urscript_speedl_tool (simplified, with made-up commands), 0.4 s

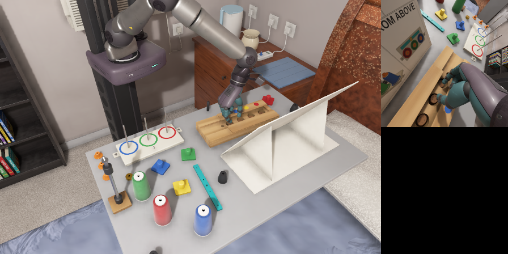R 166 699 803, 28 96 2, -83 25 -49, 16, tips 15 25 124, 15 69 126, 7 43 74, -10 40 66, -22 39 59. Base. Camera 754, -1 68 73, 100 1 0

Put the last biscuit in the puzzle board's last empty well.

speedl(in_tool([-0.004, 0.010, 0.020, 0.00, 0.00, 0.00]), a=5)
rq_move(213)
set_thumb([0.000, 0.000, 0.000])
set_index([0.000, 0.000, 0.000])
set_middle([0.000, 0.000, 0.000])
set_ring([0.000, 0.000, 0.000])
set_little([0.000, 0.000, 0.000])
set_base([0.000, 0.000, 0.000])
